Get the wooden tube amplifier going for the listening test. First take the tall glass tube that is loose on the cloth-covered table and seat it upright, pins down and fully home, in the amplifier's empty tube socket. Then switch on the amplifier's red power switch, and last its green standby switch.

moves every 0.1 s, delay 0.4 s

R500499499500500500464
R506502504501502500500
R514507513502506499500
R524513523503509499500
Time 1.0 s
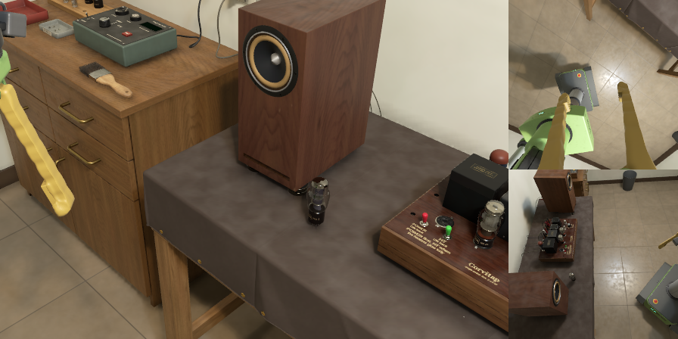C536 R440597363500600500600500502096e349485263

R531516530504510499500
R535518534504510499500
R535519535503510498500
R536519536503510498500
R536519536504509498500
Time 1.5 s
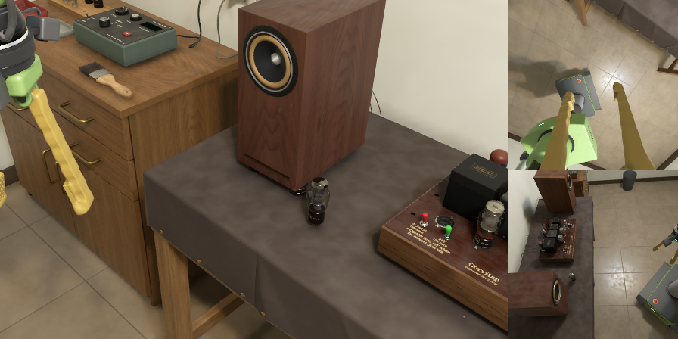C536 R449602372502600504600499490070e359482273

R536519535504509498500
R535519535504510498500
R535519536504510498500
R536519536504510498500
R536519535504509499500
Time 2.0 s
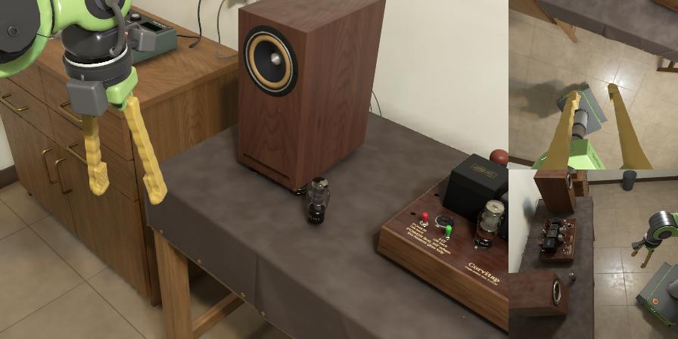C536 R466612390505600508597497474060e376481291

R536519535504509498500
R535518534504510498500
R535518535504510498500
R535519535503509498500
R535520535503509498500
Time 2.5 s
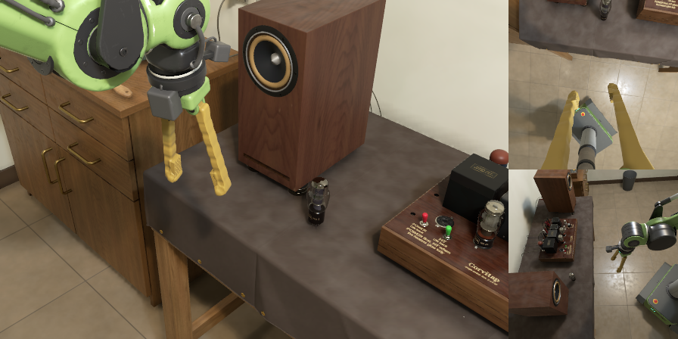C536 R487624413510599513589497455060e399488315

R535520535504510498500
R536520535504510498500
R535520535504510498500
R535521534504510498500
R533520531503507499500
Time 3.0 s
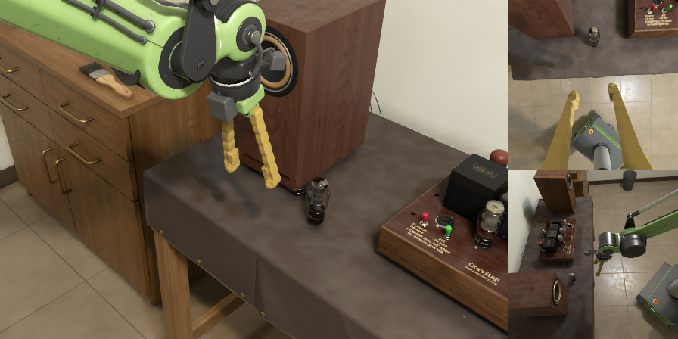C536 R504634431515598516581498441060e412496329

R530518528
R524514523
R517511516501500499500
R510505509
hold
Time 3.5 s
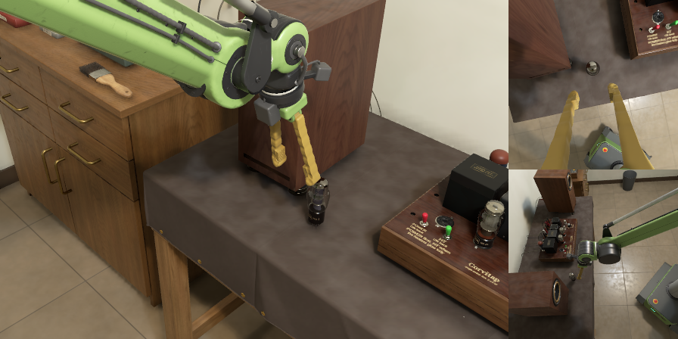C536 R522645450519596519570500429060e427511345

hold
hold
hold
hold
R500498498
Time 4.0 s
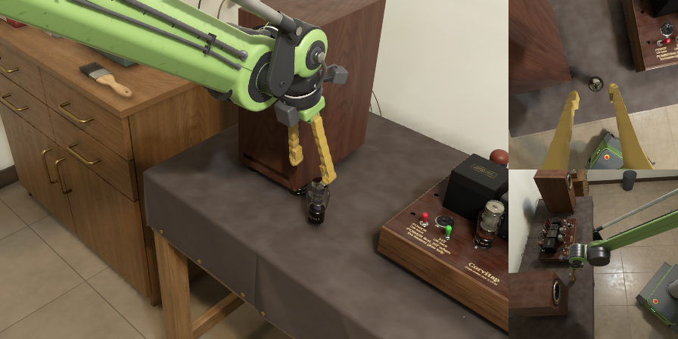C536 R529650457520596519570500429060e433520351

hold
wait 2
R505509500
R509520501
R510526503
R506524503
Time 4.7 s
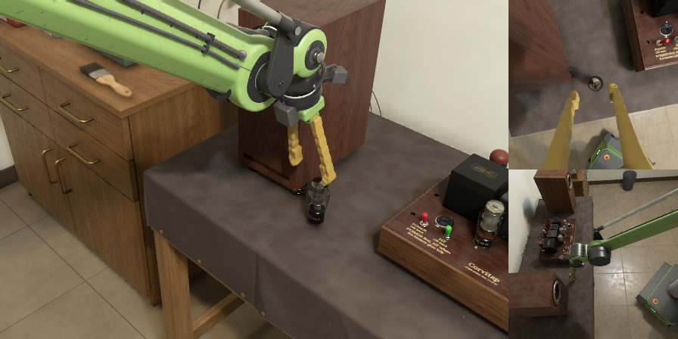C536 R529649456520596519570500429060e433519351

R504519503
R503514502
R501507501
hold
hold
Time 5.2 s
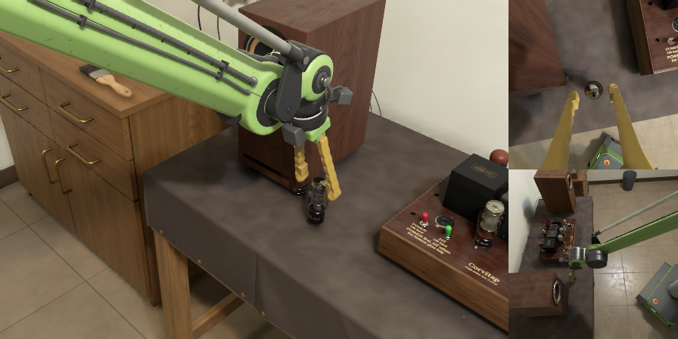C536 R533661458520596519570500429060e438527355

R500498498500500500460
R501499499500500500460
R500499499500500500460
R500499499500500500460
R500498499500500500460
R500499499500500500460
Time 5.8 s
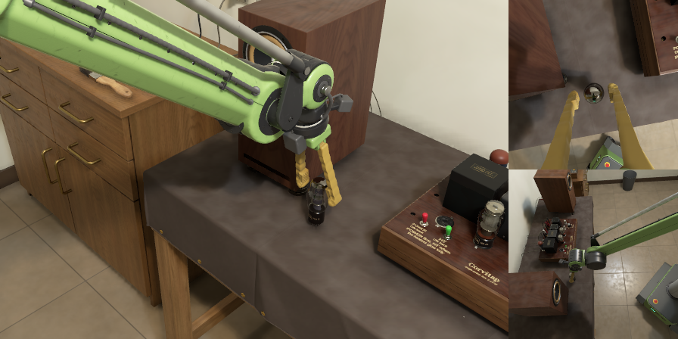C536 R533663458520596519570500429060e439529356

R500499499500500500490
R500499499500500500490
R500499499501500500490
hold
hold
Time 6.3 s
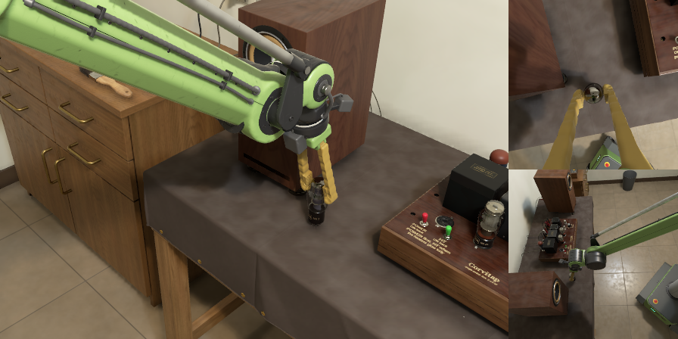C536 R533663458520596519570500429039e439529356

hold
hold
hold
R501489499
R503479499
R508470498
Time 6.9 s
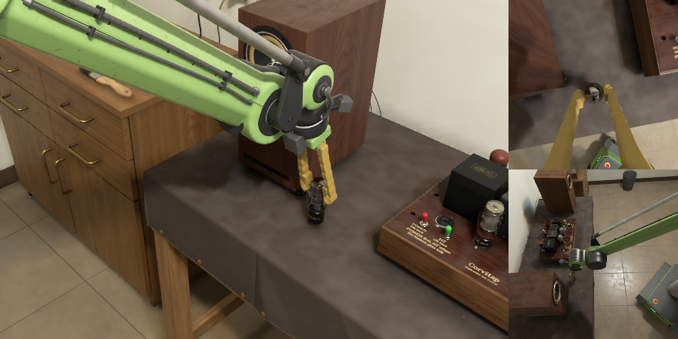C536 R533663458520596520570500429039e439528356

R515467497
R525465495500500500500
R533466493
R540471491
R542474489
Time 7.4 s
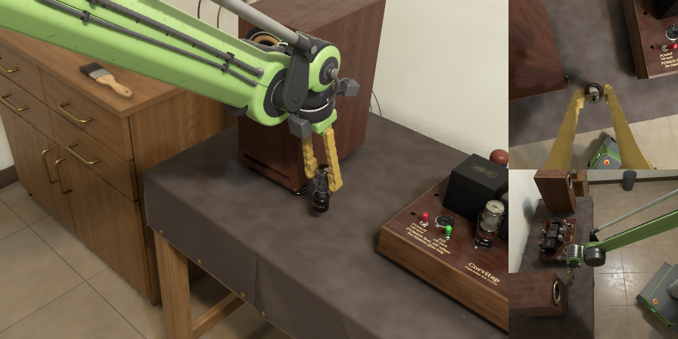C536 R536652458519596519570500429039e438525353

R544480485
R544485482
R545491479
R543495477
R540498477
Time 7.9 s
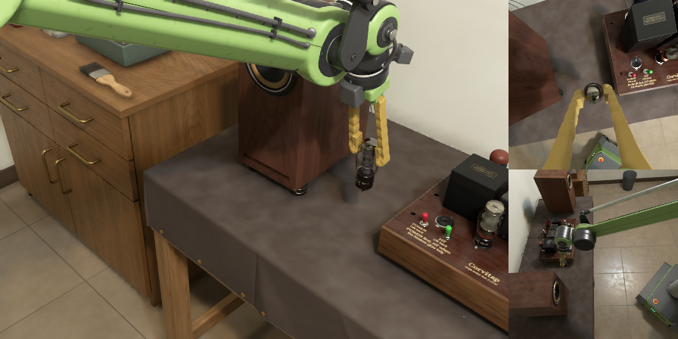C536 R557638454519596519570500429039e445529350

R537501478
R529506483
R521509487
R511510493
R505508496
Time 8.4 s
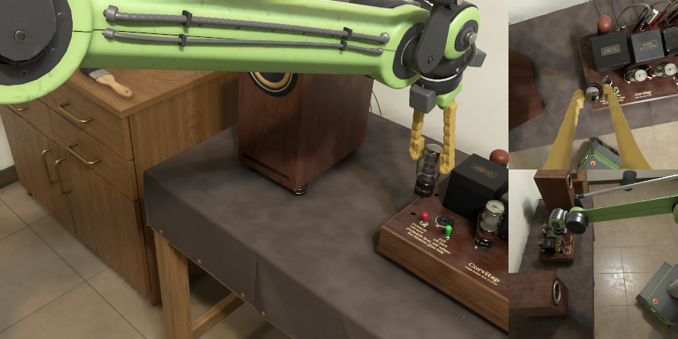C536 R580636443519596519570500429039e457539346

R501504498
hold
hold
hold
R501502500
